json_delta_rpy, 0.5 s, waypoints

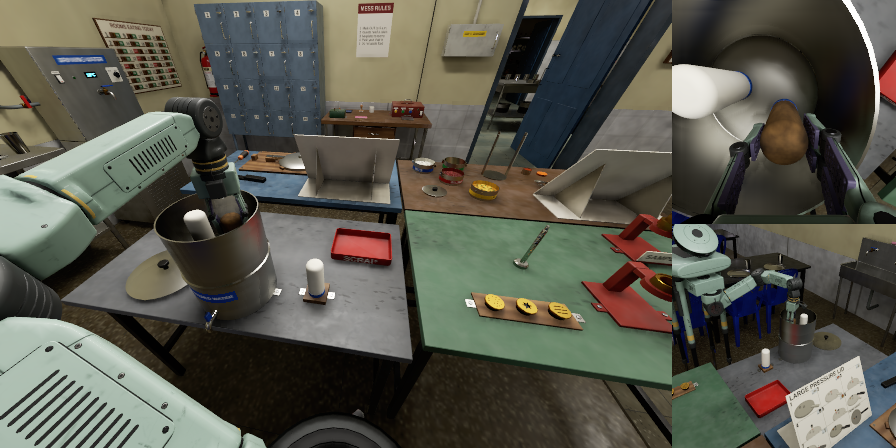R 694 252 266, 0 0 -100, 34 -94 0, 48. Base. Camera 243 -1 608, 79 -1 -61, -2 -100 0

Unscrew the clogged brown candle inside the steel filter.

{"arm": {"position": {"x": 0.1, "y": 0.0, "z": -0.1}, "rotation": {"roll": 0.0, "pitch": 0.1, "yaw": 59.7}, "grip": 0.33}, "base": {"forward": 0.0, "left": 0.2, "turn_left": 0.0}}
